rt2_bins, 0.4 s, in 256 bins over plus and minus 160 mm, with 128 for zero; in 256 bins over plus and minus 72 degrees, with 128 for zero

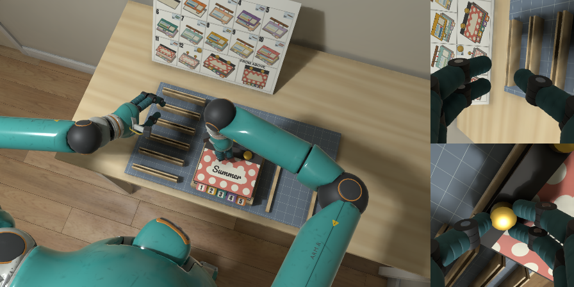R 442 -40 902, 1 0 -100, -79 -61 0, 16, tips 0 -18 145, 12 17 146, -12 13 146. L 467 147 976, 69 -33 -64, -69 -2 -73, 20, tips 0 19 146, 12 -18 147, -12 -18 147. Base. Camera 164 -121 1839, 29 10 -95, 31 -95 0

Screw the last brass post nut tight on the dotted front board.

0 128 128 128 128 128 43 253 128 128 128 128 128 128 128 128 128 128 128 128 128 128 128 214 128 128 128 128 128 128 128 128 128 128 128 128
